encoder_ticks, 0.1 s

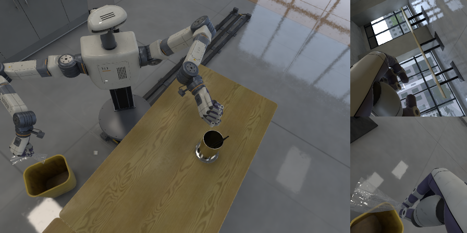R joints 87 95 -90 123 -127 78 -103, 436 -492 757, 0 0 -100, 72 -69 0, 0, tips 14 38 126, 17 50 125, 6 45 63, -10 43 56, -22 42 51. L joints -23 137 42 96 62 -56 -2, 641 382 1150, 49 81 -31, -86 52 -1, 11, tips 17 -28 106, 18 -66 108, 7 -43 74, -10 -41 66, -21 -39 59. Torso joints 465. Base. Camera 985 41 1858, -47 20 -86, 26 96 8
3043,3128,1022,3453,601,2931,875,0,14,38,126,17,50,125,6,45,63,-10,43,56,-22,42,51,1783,3605,2522,3144,2752,1406,2030,11,17,-28,106,18,-66,108,7,-43,74,-10,-41,66,-21,-39,59,465,0,0,2048

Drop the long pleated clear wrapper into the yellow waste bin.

3072,3149,904,3429,537,2898,960,0,18,64,115,22,28,115,6,44,63,-10,43,56,-21,41,52,1783,3606,2522,3144,2752,1405,2030,11,17,-28,107,18,-66,107,7,-43,74,-10,-40,66,-21,-39,60,465,0,0,2048
